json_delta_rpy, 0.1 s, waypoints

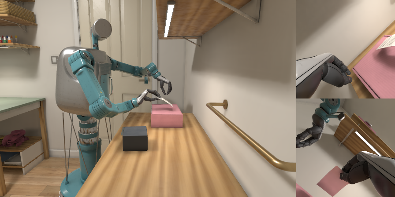R 511 -81 170, 98 2 -21, 21 1 98, 0, tips 15 42 124, 21 52 126, 4 53 125. L 568 112 168, 7 -8 -99, -99 12 -8, 4, tips 15 -37 125, 21 -56 126, 4 -57 126. Base. Camera 518 -1210 378, -6 98 -19, 100 6 0

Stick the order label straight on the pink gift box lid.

{"right": {"position": {"x": 8.1, "y": 17.7, "z": -3.3}, "rotation": {"roll": 0.1, "pitch": -0.8, "yaw": 0.3}, "thumb": {"thumb_x": 1.9, "thumb_y": 15.1, "thumb_z": -5.9}, "index": {"index_x": -1.2, "index_y": -9.7, "index_z": -4.4}, "middle": {"middle_x": -0.4, "middle_y": -4.4, "middle_z": -2.9}}, "left": {"position": {"x": 14.3, "y": -24.9, "z": -3.2}, "rotation": {"roll": 4.3, "pitch": 3.2, "yaw": -16.1}, "thumb": {"thumb_x": 0.1, "thumb_y": 0.0, "thumb_z": 0.0}, "middle": {"middle_x": 0.0, "middle_y": -0.1, "middle_z": 0.0}}, "base": {"forward": 0.0, "left": 0.1, "turn_left": 0.0}}
